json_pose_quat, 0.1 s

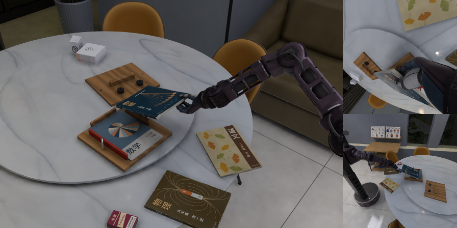R 308 -719 208, 44 -90 0, 0 0 -100, 4, tips 13 38 103, 18 54 104, 4 56 105, -10 56 101, -23 55 92. Base. Camera 792 268 1020, -32 -71 -63, -92 40 2
{"arm": {"position": [0.308, -0.719, 0.208], "rotation": [0.162, -0.161, 0.688, -0.688], "gripper": 0.004, "thumb": [0.013, 0.038, 0.103], "index": [0.018, 0.054, 0.104], "middle": [0.004, 0.056, 0.105], "ring": [-0.010, 0.056, 0.101], "little": [-0.023, 0.055, 0.092]}, "base": [0.000, 0.000, 0.000]}

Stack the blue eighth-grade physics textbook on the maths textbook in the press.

{"arm": {"position": [0.308, -0.721, 0.208], "rotation": [0.164, -0.158, 0.686, -0.691], "gripper": 0.000, "thumb": [0.018, 0.071, 0.081], "index": [0.017, 0.042, 0.100], "middle": [0.004, 0.045, 0.101], "ring": [-0.010, 0.051, 0.100], "little": [-0.023, 0.054, 0.092]}, "base": [0.009, 0.022, 0.059]}
